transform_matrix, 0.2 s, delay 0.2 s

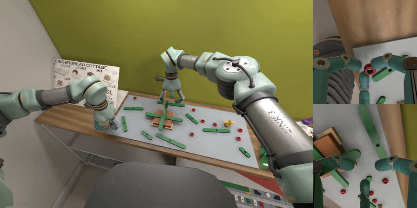R 606 -22 74, -6 -10 -99, 48 -87 6, 39, tips 0 -28 133, 23 14 132, -23 14 132. L 429 269 43, 0 0 -100, 98 19 0, 18, tips 0 19 132, 13 -7 131, -15 -10 132. Base. Camera 106 11 566, 69 7 -72, 11 -99 0
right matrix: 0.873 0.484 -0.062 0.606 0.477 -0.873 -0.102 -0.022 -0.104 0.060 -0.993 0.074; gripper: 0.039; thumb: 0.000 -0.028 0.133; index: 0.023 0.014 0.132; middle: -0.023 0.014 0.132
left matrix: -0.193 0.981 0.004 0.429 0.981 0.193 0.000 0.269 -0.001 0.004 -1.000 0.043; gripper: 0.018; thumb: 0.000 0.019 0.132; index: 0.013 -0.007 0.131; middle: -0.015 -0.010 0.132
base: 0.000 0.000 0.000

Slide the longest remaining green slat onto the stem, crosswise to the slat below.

right matrix: 0.416 0.909 0.030 0.632 0.908 -0.414 -0.056 -0.064 -0.039 0.051 -0.998 0.060; index: 0.024 0.014 0.132
left matrix: -0.085 0.996 -0.004 0.456 0.996 0.085 -0.004 0.193 -0.004 -0.005 -1.000 0.127; gripper: 0.014; thumb: 0.000 0.017 0.132; index: 0.012 -0.007 0.131; middle: -0.012 -0.007 0.131
